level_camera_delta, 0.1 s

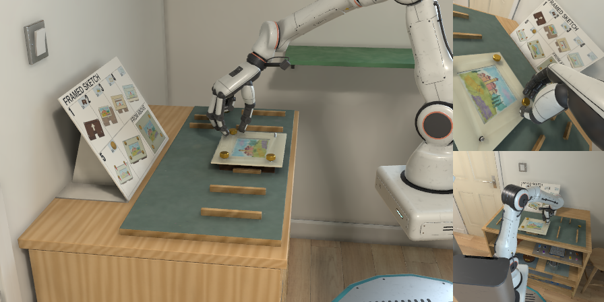R 17 592 1561, 0 100 0, -94 0 -34, 32, tips 22 40 176, 33 93 178, 9 93 178, -14 58 93, -30 55 85. Base. Camera 664, 0 39 92, 100 1 0

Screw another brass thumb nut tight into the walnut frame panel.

R500501500500500499500t501500500i500500500m500499500r500500500l500500500 B500500500
